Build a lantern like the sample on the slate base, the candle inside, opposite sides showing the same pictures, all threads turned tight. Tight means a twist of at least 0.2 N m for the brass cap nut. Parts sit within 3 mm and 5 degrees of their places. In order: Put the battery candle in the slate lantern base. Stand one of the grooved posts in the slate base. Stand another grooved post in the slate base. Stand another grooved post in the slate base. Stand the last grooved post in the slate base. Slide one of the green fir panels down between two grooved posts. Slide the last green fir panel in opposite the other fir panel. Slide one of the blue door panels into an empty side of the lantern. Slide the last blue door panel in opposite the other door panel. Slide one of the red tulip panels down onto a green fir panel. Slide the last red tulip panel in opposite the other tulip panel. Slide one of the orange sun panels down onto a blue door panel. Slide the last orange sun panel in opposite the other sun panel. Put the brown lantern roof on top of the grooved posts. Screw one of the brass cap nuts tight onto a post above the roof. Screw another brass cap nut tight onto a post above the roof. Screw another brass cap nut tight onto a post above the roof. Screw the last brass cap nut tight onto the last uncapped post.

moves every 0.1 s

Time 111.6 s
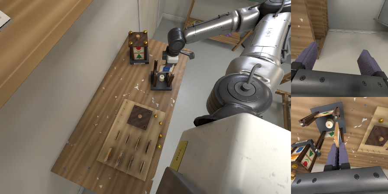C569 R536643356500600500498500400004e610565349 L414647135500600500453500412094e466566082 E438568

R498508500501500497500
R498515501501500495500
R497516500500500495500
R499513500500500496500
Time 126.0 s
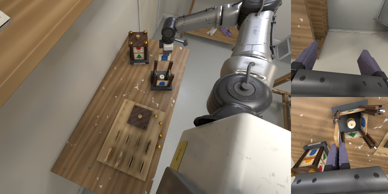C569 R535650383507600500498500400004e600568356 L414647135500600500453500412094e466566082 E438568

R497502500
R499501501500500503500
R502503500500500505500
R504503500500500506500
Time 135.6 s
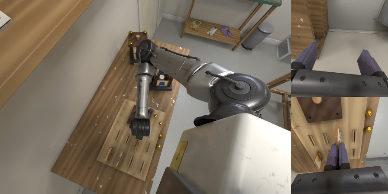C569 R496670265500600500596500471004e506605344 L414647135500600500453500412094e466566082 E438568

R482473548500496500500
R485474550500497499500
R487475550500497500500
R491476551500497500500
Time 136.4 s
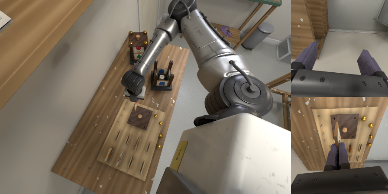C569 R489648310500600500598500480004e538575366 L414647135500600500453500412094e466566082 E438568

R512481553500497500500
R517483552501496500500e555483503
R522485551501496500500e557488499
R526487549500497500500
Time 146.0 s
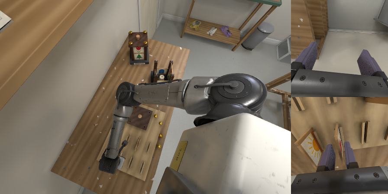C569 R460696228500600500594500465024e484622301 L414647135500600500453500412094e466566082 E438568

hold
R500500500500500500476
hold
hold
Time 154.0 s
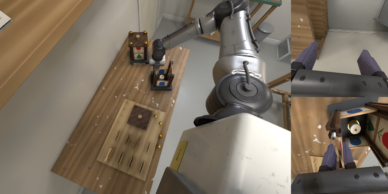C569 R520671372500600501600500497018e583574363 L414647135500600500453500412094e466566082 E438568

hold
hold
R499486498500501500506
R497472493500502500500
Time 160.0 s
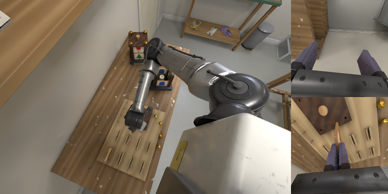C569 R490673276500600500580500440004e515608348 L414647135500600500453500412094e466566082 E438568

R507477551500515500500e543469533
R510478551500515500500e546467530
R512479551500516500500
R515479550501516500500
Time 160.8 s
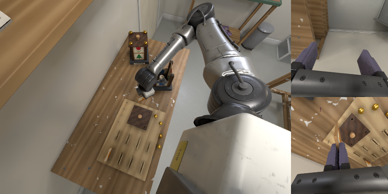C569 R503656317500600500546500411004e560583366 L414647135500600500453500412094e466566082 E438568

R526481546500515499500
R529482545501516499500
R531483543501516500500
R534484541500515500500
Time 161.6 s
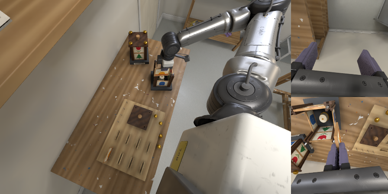C569 R531643352500600500504500400004e605566353 L414647135500600500453500412094e466566082 E438568

R525498521500509500500e522496485
R513500512501505499500
R505501504
R501501500500500500500
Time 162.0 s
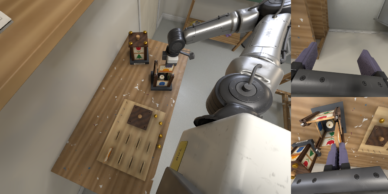C569 R536643356500600500498500400004e611565349 L414647135500600500453500412094e466566082 E438568

hold
hold
R498507500500501497500
R498515500500501494500
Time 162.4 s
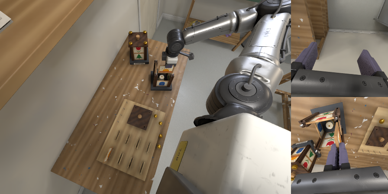C569 R535645356503600500498500400004e610565350 L414647135500600500453500412094e466566082 E438568

R497517500500500494500
R499513500501500496500
R500509500
R499507500
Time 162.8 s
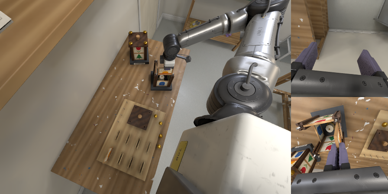C569 R535650356507600501497501400004e604567353 L414647135500600500453500412094e466566082 E438568

R498505500
R497502500
R499502500500500503500
R502502500500500505500
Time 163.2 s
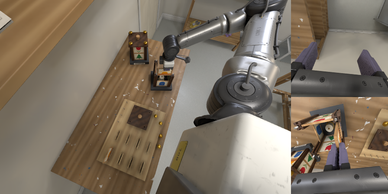C569 R534652356505600501497501400004e604567354 L414647135500600500453500412094e466566082 E438568

R503503500500500505500
R503502500500500504500
hold
hold
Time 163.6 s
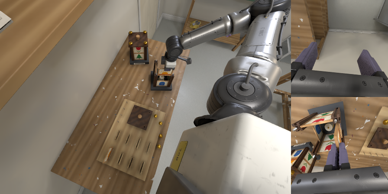C569 R535652356500600501497501400004e607566352 L414647135500600500453500412094e466566082 E438568

hold
R500516500
R500532500
R500539499
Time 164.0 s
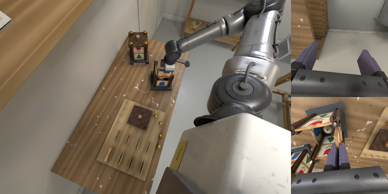C569 R535661356500600501497501400004e603567354 L414647135500600500453500412094e466566082 E438568

R500536500
R501528500
R500518500
R500508500
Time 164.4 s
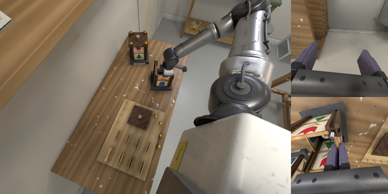C569 R535671356500600501497501400004e597571357 L414647135500600500453500412094e466566082 E438568

hold
hold
hold
R500501500500500499514
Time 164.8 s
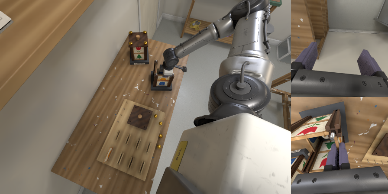C569 R535671356500600501497501400004e597571357 L414647135500600500453500412094e466566082 E438568

hold
hold
R501501499500500500500
hold
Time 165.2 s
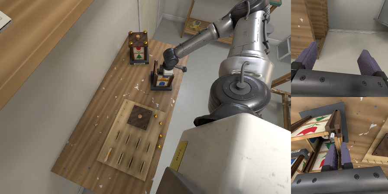C569 R535671356501600501497501400011e597571357 L414647135500600500453500412094e466566082 E438568

hold
hold
hold
hold
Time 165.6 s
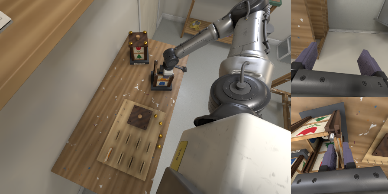C569 R535671356501600501497501400018e597571357 L414647135500600500453500412094e466566082 E438568

hold
R499484500500497500506
R496468499500494500500
R491454495500491500500
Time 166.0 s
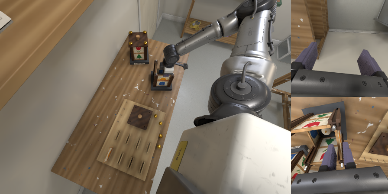C569 R535663355501600501503501400018e600569356 L414647135500600500453500412094e466566082 E438568

R484450490500490500500e511495493
R474452483500489500500e500500500
R467459478500488500500e485504508
R459468472499488500500
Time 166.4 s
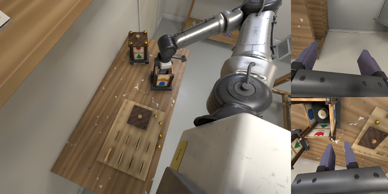C569 R523643348500600501519501402024e600568356 L414647135500600500453500412094e466566082 E438568

R456477468499489500500
R454486465500489500500
R455492463500489500500e441510519
R455498461500488500500e438509517
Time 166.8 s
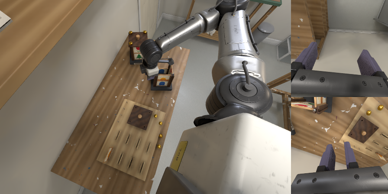C569 R505638333501600501534501406024e581572364 L414647135500600500453500412094e466566082 E438568

R456502460500488500500e433510512
R458506458499489500500e432513506
R460509458499489500500e433512501
R461511457500489500500
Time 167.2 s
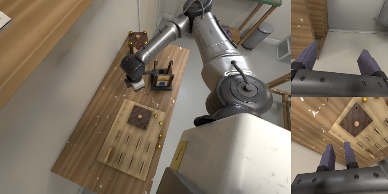C569 R487641316501600501549500413024e552577367 L414647135500600500453500412094e466566082 E438568

R463513457500489501500
R464515456500489501500
R466516455499488500500
R467518454499489500500
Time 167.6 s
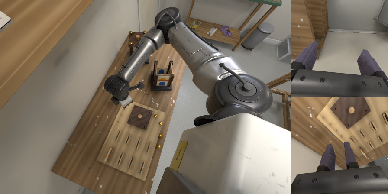C569 R472647298501600500563500422024e525584361 L414647135500600500453500412094e466566082 E438568

R470519454500489500500e445515473
R472521453500489500500
R472521453500489501500
R474523452500489501500
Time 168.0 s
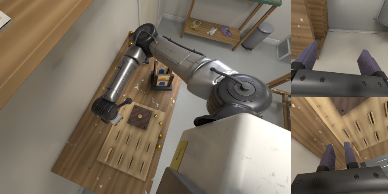C569 R460656278500600501574500433024e504591348 L414647135500600500453500412094e466566082 E438568

R476523452500488500500
R477524452499488500500
R479525452499489500500
R481527452500489501500e470516455
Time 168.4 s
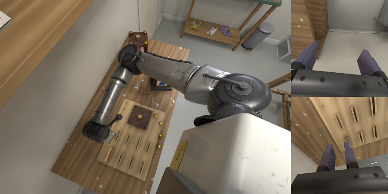C569 R451666258501600500584499446024e488600331 L414647135500600500453500412094e466566082 E438568

R482528452500489501500
R482529453500489501500
R485531455500489500500
R489530464500491500500
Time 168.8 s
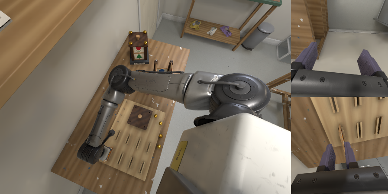C569 R444679239500600501592500460024e479607311 L414647135500600500453500412094e466566082 E438568

R493525475499493500500
R497515489
R499505497
hold
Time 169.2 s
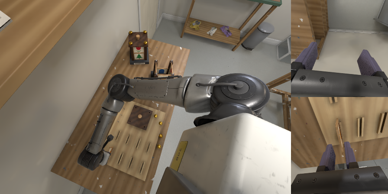C569 R443684235500600500594500465024e478611303 L414647135500600500453500412094e466566082 E438568

R500500500
R500502500
R500515500
R500527500500499500500
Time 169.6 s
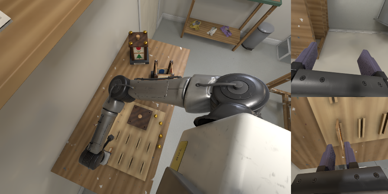C569 R443686234500600500593500464024e478613303 L414647135500600500453500412094e466566082 E438568

R500530499
R500523499
R500512501
R500504501
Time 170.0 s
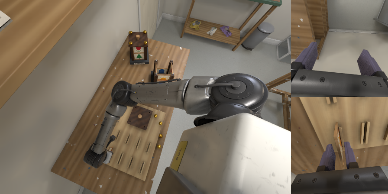C569 R443696234500600500594500465024e480618299 L414647135500600500453500412094e466566082 E438568

hold
R500500500500500500476
Re498497499
hold
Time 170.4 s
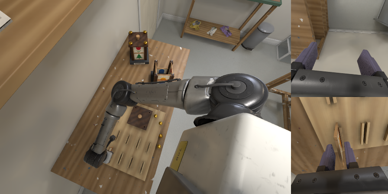C569 R443696234500600500594500465023e480617299 L414647135500600500453500412094e466566082 E438568

hold
hold
hold
hold
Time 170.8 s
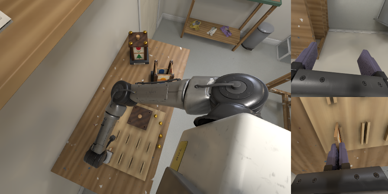C569 R443696234500600500594500465004e480617299 L414647135500600500453500412094e466566082 E438568

hold
hold
hold
R500487500
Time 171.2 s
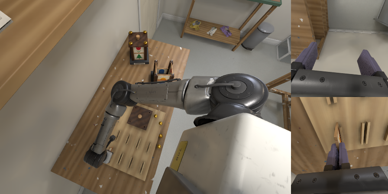C569 R443696234500600500594500465004e480617299 L414647135500600500453500412094e466566082 E438568

R501475501500501500500
R504468509501503500500
R511468518500506500500
R518468530500509500500
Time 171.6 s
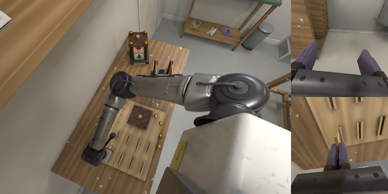C569 R446683239500600500592500460004e479612307 L414647135500600500453500412094e466566082 E438568

R523468539500511500500e514482547
R526469543500511500500e518480549
R528471544500511499500
R529473545500511499500
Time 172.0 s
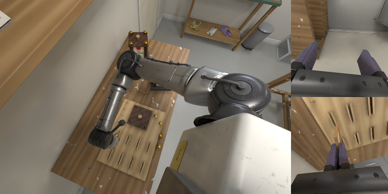C569 R457670257500600500584500446004e487604327 L414647135500600500453500412094e466566082 E438568

R529475546500511499500
R528476547500512500500
R528477547500512500500
R529477547500511499500e542478539
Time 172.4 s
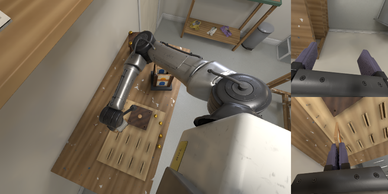C569 R469660276499600500574500433004e502597345 L414647135500600500453500412094e466566082 E438568

R530479547500511499500e546477536
R530480547501511500500
R529481547501511500500
R529482548500511499500
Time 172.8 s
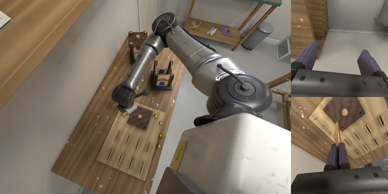C569 R481652295500600500562501422004e523588359 L414647135500600500453500412094e466566082 E438568

R530483549500511499500
R531484549500511500500
R530484549500511500500
R530486549500511500500
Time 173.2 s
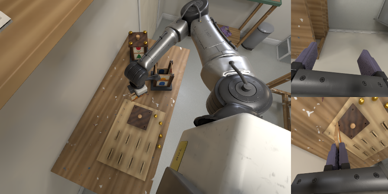C569 R494645316500600500549500413004e551580366 L414647135500600500453500412094e466566082 E438568

R530487549500511500500
R531489549501511500500
R531490550501512499500
R531492550500512499500
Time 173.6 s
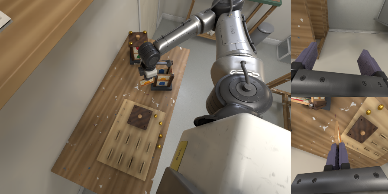C569 R507640336500600500534500406004e578573364 L414647135500600500453500412094e466566082 E438568

R531493550500511500500
R531495550500511500500
R531497550500511500500
R530500551501511500500
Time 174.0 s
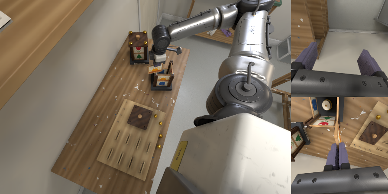C569 R519638357500600499519499402004e596568358 L414647135500600500453500412094e466566082 E438568

R531502551501511500500e526497486 Le499500500
R531506550500511500500e521499489
R530508548500511500500e515499492
R526509541501509500500e508498496
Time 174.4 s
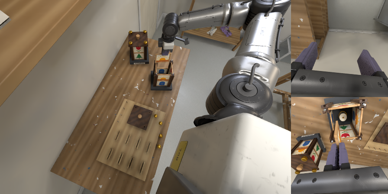C569 R531640375500600499505499400004e605566353 L414646135500600500453500412094e466565082 E438568

R519508531501507500500e504499498
R510505517e501500500
R504502506500502499500e500501501
hold
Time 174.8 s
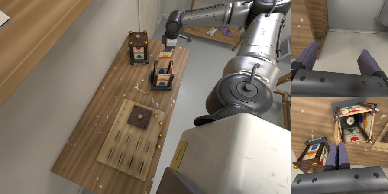C569 R536642384501600500498500400004e606567352 L414647135500600500453500412094e466565082 E438568

R499500499500500500500
R499501500
R498507500500499498500
R497513500499499496500
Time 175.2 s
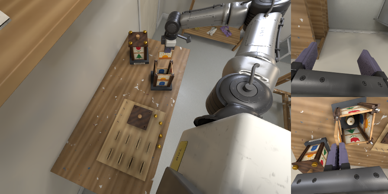C569 R536644384502600500499500400004e605567353 L414647135500600500453500412094e466565082 E438568

R496515500499500496500
R498513500500500497500
R500510500
R500507500
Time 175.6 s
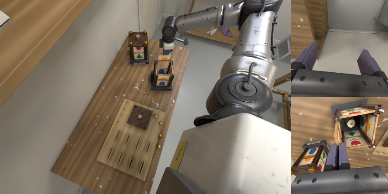C569 R535649384506600499499499400004e601568355 L414646135500600500453500412094e466565082 E438568

R498504500
R497502500
R499502500500500502500
R502502500500500505500
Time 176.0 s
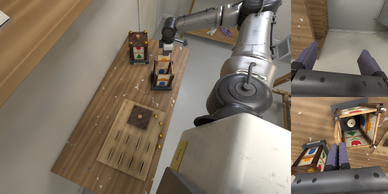C569 R535650384504600499499499400004e600568356 L414647135500600500453500412094e466565082 E438568

R503503500500500506500
R503502500500500504500
R502501500
hold
